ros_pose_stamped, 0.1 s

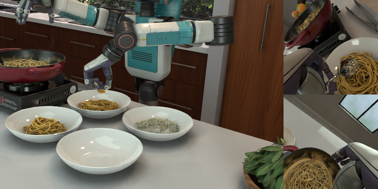R 559 -130 306, 0 0 -100, 99 -17 0, 93, tips 15 -10 122, 21 103 119, 4 105 123, -13 105 119, -28 101 98. L 532 137 101, 1 5 -100, -25 97 4, 0, tips 18 -32 105, 20 -49 107, 6 -31 89, -8 -32 100, -18 -32 71. Camera 1412 922 490, -78 -53 -32, -58 81 5
right_pose: {position: {x: 0.5593, y: -0.1301, z: 0.3062}, orientation: {x: -0.764, y: -0.645, z: 0.000, w: 0.000}}
right_gripper: {position: 0.0931}
right_thumb: {thumb_x: 0.0148, thumb_y: -0.0097, thumb_z: 0.1220}
right_index: {index_x: 0.0213, index_y: 0.1034, index_z: 0.1191}
right_middle: {middle_x: 0.0039, middle_y: 0.1051, middle_z: 0.1229}
right_ring: {ring_x: -0.0125, ring_y: 0.1054, ring_z: 0.1195}
right_little: {little_x: -0.0284, little_y: 0.1015, little_z: 0.0984}
left_pose: {position: {x: 0.5316, y: 0.1372, z: 0.1009}, orientation: {x: -0.126, y: 0.992, z: 0.022, w: 0.010}}
left_gripper: {position: 0.0000}
left_thumb: {thumb_x: 0.0179, thumb_y: -0.0319, thumb_z: 0.1046}
left_index: {index_x: 0.0204, index_y: -0.0493, index_z: 0.1074}
left_middle: {middle_x: 0.0057, middle_y: -0.0306, middle_z: 0.0894}
left_ring: {ring_x: -0.0081, ring_y: -0.0323, ring_z: 0.0999}
left_little: {little_x: -0.0182, little_y: -0.0320, little_z: 0.0710}

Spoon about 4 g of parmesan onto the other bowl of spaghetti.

right_pose: {position: {x: 0.5600, y: -0.1303, z: 0.3062}, orientation: {x: -0.764, y: -0.645, z: 0.000, w: 0.000}}
left_pose: {position: {x: 0.5286, y: 0.1373, z: 0.1079}, orientation: {x: -0.126, y: 0.984, z: -0.001, w: 0.124}}
left_thumb: {thumb_x: 0.0174, thumb_y: -0.0328, thumb_z: 0.1037}
left_index: {index_x: 0.0210, index_y: -0.0456, index_z: 0.1058}
left_middle: {middle_x: 0.0049, middle_y: -0.0343, middle_z: 0.0958}
left_ring: {ring_x: -0.0066, ring_y: -0.0280, ring_z: 0.0947}
left_little: {little_x: -0.0182, little_y: -0.0321, little_z: 0.0711}
